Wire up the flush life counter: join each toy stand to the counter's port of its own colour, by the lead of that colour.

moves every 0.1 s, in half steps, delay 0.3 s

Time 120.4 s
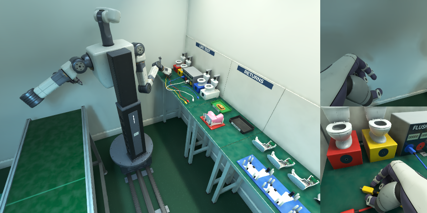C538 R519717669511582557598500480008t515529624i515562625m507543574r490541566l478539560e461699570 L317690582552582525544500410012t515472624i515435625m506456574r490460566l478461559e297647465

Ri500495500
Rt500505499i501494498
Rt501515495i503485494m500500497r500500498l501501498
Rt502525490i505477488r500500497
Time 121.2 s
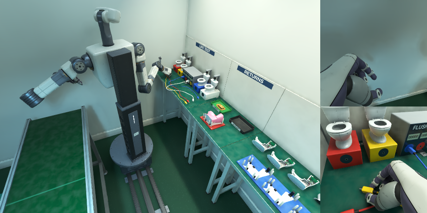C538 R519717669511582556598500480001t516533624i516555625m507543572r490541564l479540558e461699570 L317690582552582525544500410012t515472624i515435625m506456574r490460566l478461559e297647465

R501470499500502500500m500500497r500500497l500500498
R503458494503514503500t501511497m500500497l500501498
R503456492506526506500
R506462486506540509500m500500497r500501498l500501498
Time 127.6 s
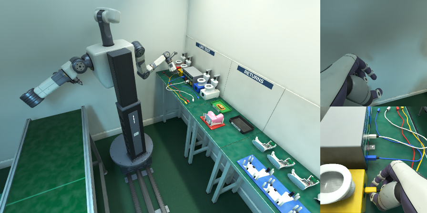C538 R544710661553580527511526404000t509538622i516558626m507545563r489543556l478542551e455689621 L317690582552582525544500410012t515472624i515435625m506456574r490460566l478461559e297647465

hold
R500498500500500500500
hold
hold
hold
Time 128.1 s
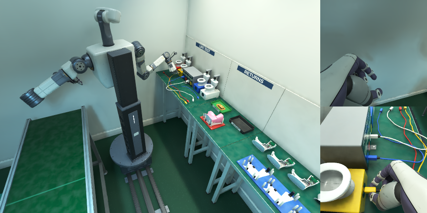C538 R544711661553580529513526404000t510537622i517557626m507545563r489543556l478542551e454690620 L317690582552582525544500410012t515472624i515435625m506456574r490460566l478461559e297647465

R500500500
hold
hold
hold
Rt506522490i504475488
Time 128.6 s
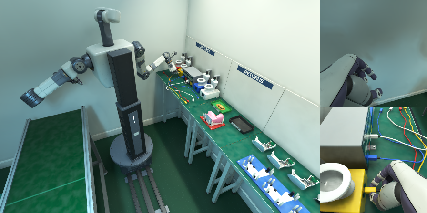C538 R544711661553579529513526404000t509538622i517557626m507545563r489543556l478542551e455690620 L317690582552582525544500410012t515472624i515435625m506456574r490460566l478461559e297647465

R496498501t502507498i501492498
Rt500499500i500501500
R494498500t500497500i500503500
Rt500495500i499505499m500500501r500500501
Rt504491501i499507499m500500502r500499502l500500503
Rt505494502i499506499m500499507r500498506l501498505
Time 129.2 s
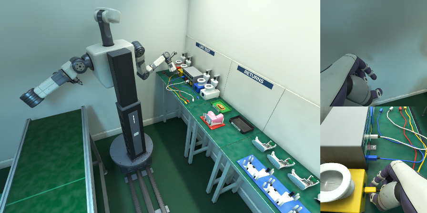C538 R544710661554579529513526404000t509537623i517559627m507545563r489543556l478542551e454690620 L317690582552582525544500410012t515472624i515435625m506456574r490460566l478461559e297647465

Ri499503500m500499504r500499504l501497506
Rt502499501i499500500m499499507l500499503
Rt502500500m499500505r501498503l500500502
R496496499m500500505r501498503l500500502
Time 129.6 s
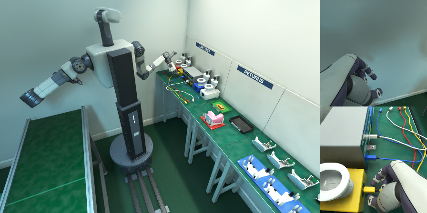C538 R543710661553579529513526404011t512529623i516566625m507544566r490541559l478541554e454690620 L317690582552582525544500410012t515472624i515435625m506456574r490460566l478461559e297647465

R482484496i500499500r500499503
R466470491500494500500r500501503l501499502
R455464488499470496500
R451464490496446493500
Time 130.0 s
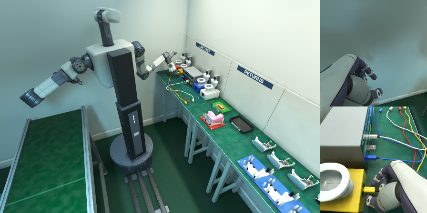C538 R543710661553579529513526404012t515528624i515567625m506543573r490539563l478540558e454690620 L317690582552582525544500410012t515472624i515435625m506456574r490460566l478461559e297647465

R448468493493432490500e471538408
R451474498494430489500e482532405
R453482504494430489500e489526404
R455486508496430490500e498520407
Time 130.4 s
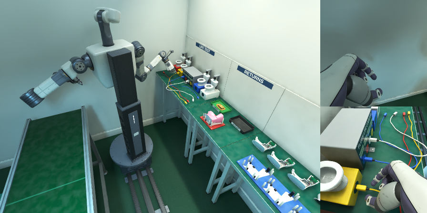C538 R535704659549579537531524408012t515528624i515566626m507543574r491540566l479539560e448693613 L317690582552582525544500410012t515472624i515435625m506456574r490460566l478461559e297647465

R457490511496430490500e529518396
R462494512494428489500e573514380
R466502514493428490500e591504379
R467508515494428491500e580494396
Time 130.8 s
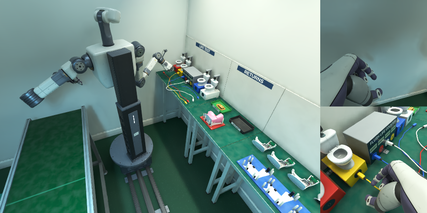C538 R525700661533577554571517431012t515528624i515566626m507543574r491540566l479539560e445699595 L317690582552582525544500410012t515472624i515435625m506456574r490460566l478461559e297647465

R472514517494430491500e566486413
R473518521496428490500e567480420
R480522522496428490500
R486524523496432493500
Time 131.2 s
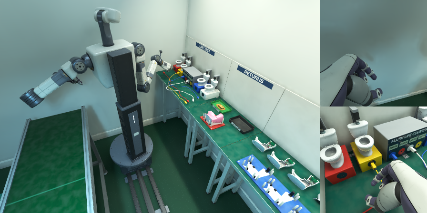C538 R517700663511578561595509471012t515528624i515566626m507543574r491540566l479539560e459700573 L317690582552582525544500410012t515472624i515435625m506456574r490460566l478461559e297647465

R491524520496442493500
R496522518497456494500
R496522516499474496500
R497518514
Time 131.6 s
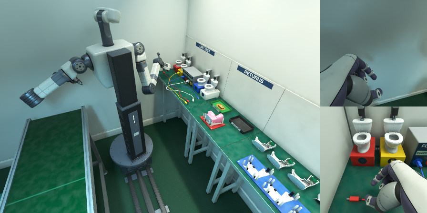C538 R511704667488581558598503518012t515528624i515566626m507543574r491540566l479539560e473695560 L317690582552582525544500410012t515472624i515435625m506456574r490460566l478461559e297647465

R497512508500498500500
hold
hold
R500500503
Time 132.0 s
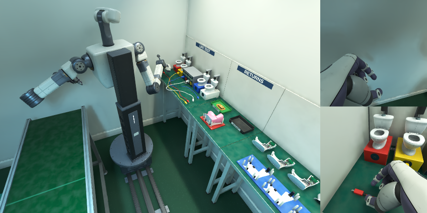C538 R510708670478582553593500538012t515528624i515566626m507543574r491540566l479539560e480692557 L317690582552582525544500410012t515472624i515435625m506456574r490460566l478461559e297647465

R496504516
R491510531
R488524537e498508527
R490536530e494506520
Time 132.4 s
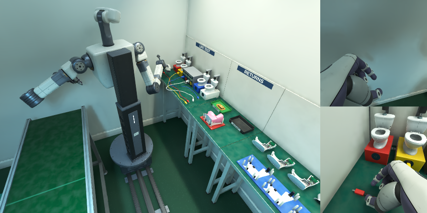C538 R510708671478582553593500538012t515528624i515566626m507543574r491540566l479539560e480692557 L317690582552582525544500410012t515472624i515435625m506456574r490460566l478461559e297647465

R496540516e490504507
R499534507501500501500e489504500
R500522500e492502497
R500514500
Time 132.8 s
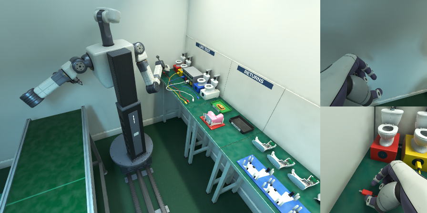C538 R508713677478582553593500538012t515528624i515566626m507543574r491540566l479539560e480694562 L317690582552582525544500410012t515472624i515435625m506456574r490460566l478461559e297647465

hold
hold
hold
R500502500t500504500i500495500
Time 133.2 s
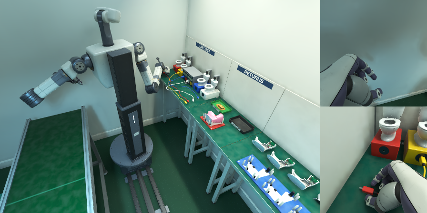C538 R508717677478582553593501538011t515528624i515566625m507543574r491540566l479539560e478694562 L317690582552582525544500410012t515472624i515435625m506456574r490460566l478461559e297647465

hold
Rt500504500i501494500
Rt500504500i501494500
Ri501494500
Rt499504500i500494500
Rt500504499i501494498
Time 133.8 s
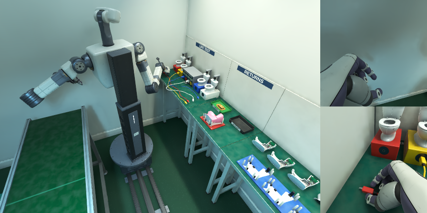C538 R508717677478582553593500538006t515532624i515562626m507543574r491540566l479539560e478694562 L317690582552582525544500410012t515472624i515435625m506456574r490460566l478461559e297647465

Rt501514495i503485494m500500498r499500498l500501498
Rt502524490i504476488m500500497r500500497l501500497
Rt502527489i504475488m500500497r500500497l501500497
Rt501519493i501482492m500500497r500500497l501500497
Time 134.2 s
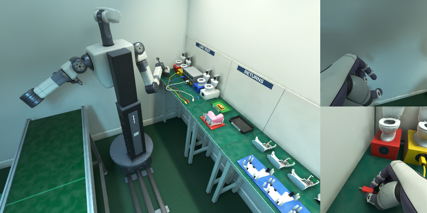C538 R508717677478582553593500538002t516533625i516558626m507543574r491540566l479539560e478694562 L317690582552582525544500410012t515472624i515435625m506456574r490460566l478461559e297647465

Rt501515495i501486494m500500497r500500497
R501494501t501513495i502488495m500500497r500500497l500500498
R501478501t501515495i503485494m500500497r500500497l500500498
R501464501501506501500t501513496i502487495m500500497l500500498
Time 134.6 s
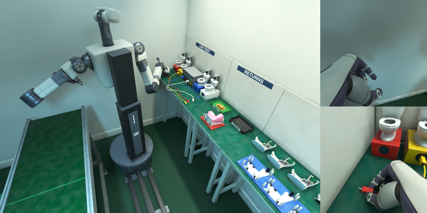C538 R508718677478582553593501538001t516534624i516556625m507544570r490540562l479539556e478694562 L317690582552582525544500410012t515472624i515435625m506456574r490460566l478461559e297647465

R501462499504520507500t501511497i502489496m500500497r500501497l500501498
R503468500506534514500m500500497l500501498
R504472501508546520500
R506476503510552521500t502513496i502488496m500501498r499501499l500501499e433522552
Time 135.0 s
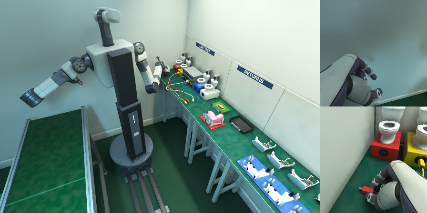C538 R508714677478582554593501537001t515534624i516557625m507544567r491540559l479539553e478694563 L317690582552582525544500410012t515472624i515435625m506456574r490460566l478461559e297647465

R507482501508554523500
R510484501508554523500t502515495i502485494r499502499l500501499
R511488503508554523500t502518493i503482492
R514492506510556521500t503520492i504479491
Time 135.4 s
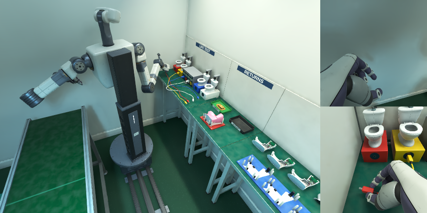C538 R509708678485576563599511511001t515534624i516557625m507544564r490541557l479541551e467698570 L317690582552582525544500410012t515472624i515435625m506456574r490460566l478461559e297647465

R516496507510556521500t503523491i504478490
R516498507510554521500t503525489i505475488e457494570
R517502506510556524500t502518494i503482493e464490572
R520504509510556524500t502514495i502485494
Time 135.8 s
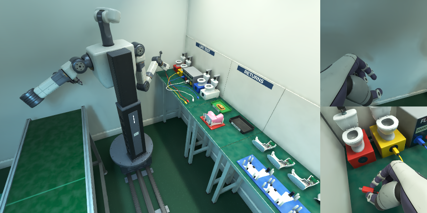C538 R512705678498571571593526476001t515535624i516557625m507545563r490543556l478542551e455700583 L317690582552582525544500410012t515472624i515435625m506456574r490460566l478461559e297647465

R521506510508554523500t502510497i502489496
R520508511510554521500t502513496i502486495
R521512510508554523500t502511497i502488496
R518514510508550520500
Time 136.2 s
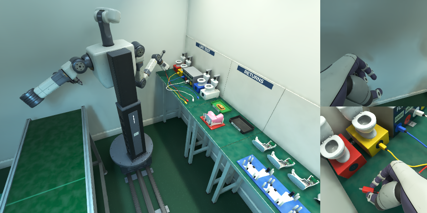C538 R516705680514567573573542447001t515535624i516557625m507545563r490543556l478542551e447699597 L317690582552582525544500410012t515472624i515435625m506456574r490460566l478461559e297647465

R517514509507542518500e497478554
R516516507504530513500
R518516507503516506500
R517516506501506501500
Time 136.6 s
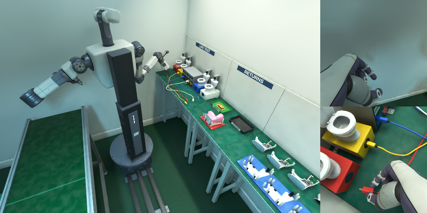C538 R520707682530566569544555429002t515534624i516557626m507545563r490543556l478542551e442694611 L317690582552582525544500410012t515472624i515435625m506456574r490460566l478461559e297647465

hold
hold
R499500501
hold
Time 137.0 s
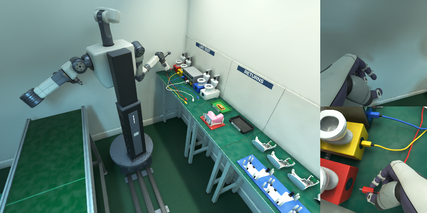C538 R524711683536566566531559425002t515534624i516557626m507545563r490543556l478542551e443692616 L317690582552582525544500410012t515472624i515435625m506456574r490460566l478461559e297647465

R501500501
R508498506500506506500
R517498509499510510500
R521498513497514514500
R521498510497512514500
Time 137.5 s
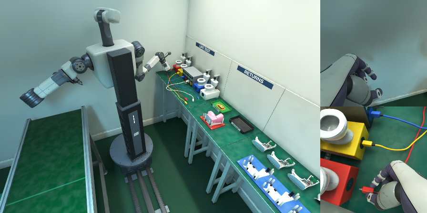C538 R524711683535566566531559425002t515534624i516557626m507545563r490543556l478542551e444692616 L317690582552582525544500410012t515472624i515435625m506456574r490460566l478461559e297647465

R518498507499510510500
R516498504
R510500501
R508498503
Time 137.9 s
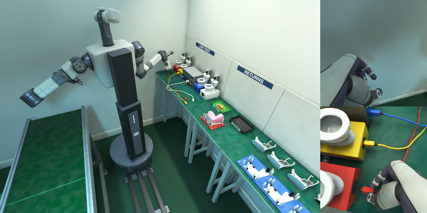C538 R528711685535570562519560422002t515534624i516557626m507545563r490543556l478542551e447688623 L317690582552582525544500410012t515472624i515435625m506456574r490460566l478461559e297647465

R506500503
R507500504
R507500501499502501500
R508500503
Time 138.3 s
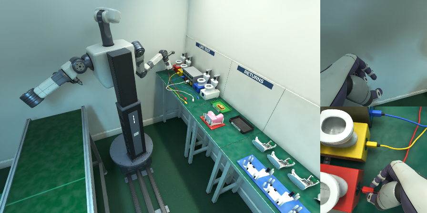C538 R530710686535570562518560422002t515534624i516557626m507545563r490543556l478542551e449687625 L317690582552582525544500410012t515472624i515435625m506456574r490460566l478461559e297647465

R510500504499506504500t504514495i503486494
R511500506499508504500t504516494i503483493
Rt505519493i503481492
Rt506520492i504478490
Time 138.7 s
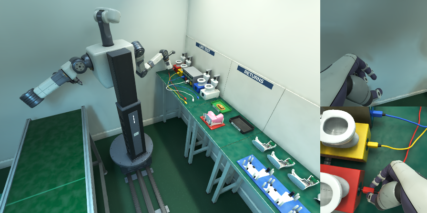C538 R531711686535571561516559421001t514535624i516557626m507545563r490543556l478542551e450687626 L316690582552582525544500410012t515472624i515435625m506456574r490460566l478461559e297647465

Rt507522491i505475489
Rt507523490i505474488
R507502504500500500500
R508502506499502501500t508529486i507468483
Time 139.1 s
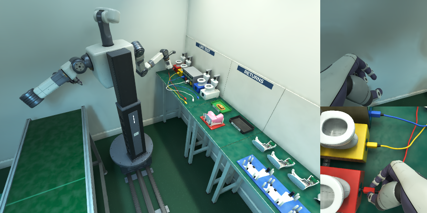C538 R531710686535572559513559420000t514536623i516558625m507545563r490543556l478542551e451685627 L316690582552582525544500410012t515472624i515435625m506456574r490460566l478461559e297647465

R508502506499506504500t508531485i507466481
R511500506499510504500
R514500509497510506500
R515500510497510506500
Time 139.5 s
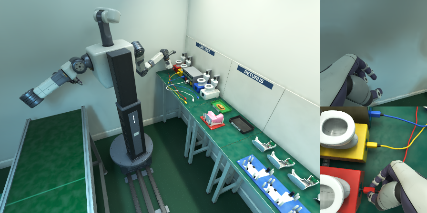C538 R531710686535573558512559420000t514537623i516558625m507545563r490543556l478542551e451685628 L316690582552582525544500410012t515472624i515435625m506456574r490460566l478461559e297647465

R517502511499510507500
R515502510499510507500
R518502510499510504500
R518502510499510504500t511530485
